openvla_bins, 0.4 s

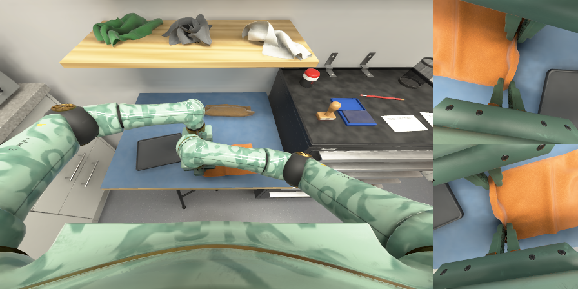R -58 97 584, 3 38 92, 100 -8 0, 7. L -67 18 635, 6 59 80, -100 8 1, 12. Base. Head 0 58. Camera 1382, 0 -53 -85

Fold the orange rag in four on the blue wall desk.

128 128 128 128 128 128 14 129 128 128 129 128 128 13 128 128 128 128 128
